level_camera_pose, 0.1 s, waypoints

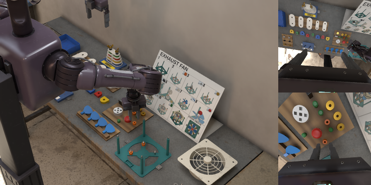R -36 1394 1435, 0 100 -1, 97 0 22, 27. L -202 985 1673, 0 100 0, 73 0 -68, 110. Base. Camera 1452, -1 65 76, 100 1 0
R491848609500600499597500522027 L449746668500600500573500432110 B500500500

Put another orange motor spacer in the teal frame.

R491851609500600500597500523027 L450746668
